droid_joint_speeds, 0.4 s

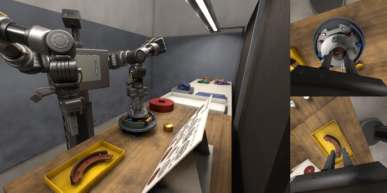R joints 113 26 -117 97 -71 19 72, 550 -225 172, 0 0 -100, -100 5 0, 22. L joints 109 22 -110 115 -71 10 167, 469 154 140, 0 0 -100, 24 97 0, 36. Torso joints 752. Base. Camera 1039 -355 425, -68 68 -27, 70 71 2

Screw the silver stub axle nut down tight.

[0.00, 0.00, 0.00, 0.00, 0.00, 0.00, 0.00, 0.80, 0.00, 0.00, 0.00, 0.00, 0.00, 0.00, 0.00, 1.00, 0.000, 0.000, 0.000, 0.000]
